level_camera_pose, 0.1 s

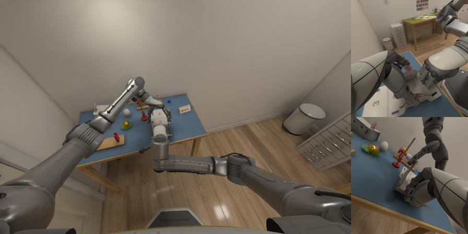R -96 653 422, 0 96 29, -13 -29 95, 0, tips 18 44 133, 25 59 135, 6 61 135, -11 59 133. L -97 586 491, 8 90 -43, -99 1 -16, 104, tips 9 10 133, 25 -112 135, 7 -113 136, -12 -113 131. Base. Head -2 48. Camera 693, 0 75 66, 100 0 0
R476663356500596529487471595000t500500500i500500500m500500500r500500500 L476646373508590457401501484104t500500500i500500500m500500500r500500500 B500500500 E500500

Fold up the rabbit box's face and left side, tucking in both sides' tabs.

R476662357502599515486486598000t500516493i498489495r500499500 Lt500500501i501500500
